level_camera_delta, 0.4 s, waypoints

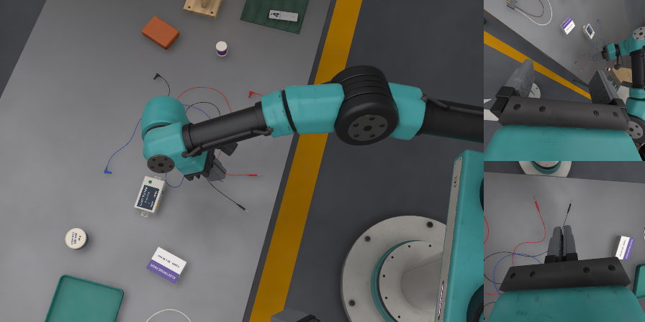R -71 1101 331, 50 81 -31, -14 -28 -95, 3. L 62 874 -25, -60 74 31, -13 -47 87, 94. Camera 1210, -1 95 31, 100 1 0

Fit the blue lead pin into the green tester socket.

R451491506495472541497 L500500500
